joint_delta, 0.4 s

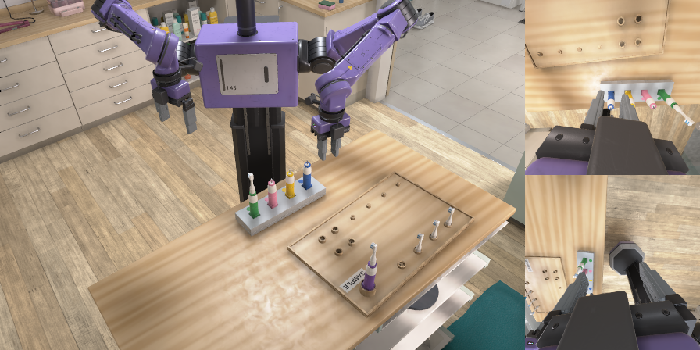R joints 152 29 46 94 108 104 -137, 475 -159 366, 0 0 -100, -57 -82 0, 94. L joints 152 47 33 113 -30 -87 92, 453 249 239, 0 -1 -100, 43 -90 1, 30. Torso joints 786. Base. Camera 1432 151 1004, -75 -7 -65, -5 100 -5

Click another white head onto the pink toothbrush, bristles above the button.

R500499500499500501500500 L497628406426407472420500
